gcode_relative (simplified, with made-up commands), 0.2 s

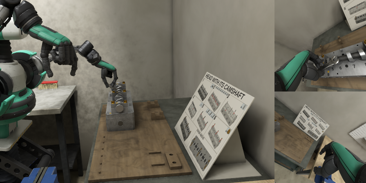R 345 -347 1216, 0 0 -100, 100 1 0, 30, tips 15 16 125, 15 78 126, 6 44 74, -10 40 66, -22 39 59. L 446 207 1042, -1 9 -100, -92 -39 -3, 9, tips 14 -35 125, 23 -58 125, 5 -58 125, -10 -43 56, -22 -42 51. Base. Camera 521 -1082 1341, 5 97 -26, 100 -6 -5

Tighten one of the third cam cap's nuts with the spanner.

T1 G91 G1 X0.0 Y0.0 Z0.0 A0.0 B0.0 C0.0 S30.4
T2 G91 G1 X-15.6 Y-40.6 Z-3.5 A0.1 B0.2 C8.0 S0.2
